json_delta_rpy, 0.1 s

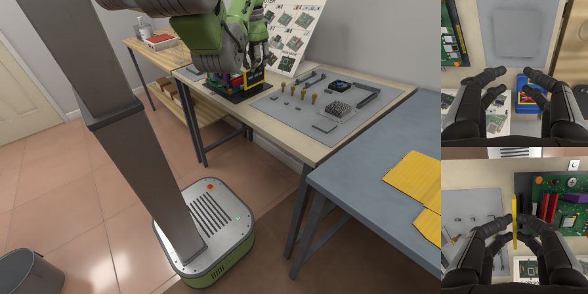R 371 -20 913, 0 0 -100, 4 100 0, 0, tips 18 -8 146, 18 8 146, -18 8 146, -18 -8 146. L 460 398 952, 0 0 -100, 4 100 0, 28, tips 18 22 146, 18 -22 147, -18 -23 147, -18 22 146. Base. Camera -132 -549 1193, 37 65 -66, 80 -59 -13

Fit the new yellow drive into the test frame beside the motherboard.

{"right": {"position": {"x": 0.8, "y": 7.3, "z": -0.6}}}
